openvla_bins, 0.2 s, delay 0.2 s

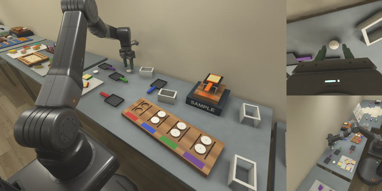R -103 -206 1011, 5 78 62, 73 39 -56, 54. Base. Camera 512, -5 -78 -62

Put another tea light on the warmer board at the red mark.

129 136 133 128 128 128 124 128 128 128
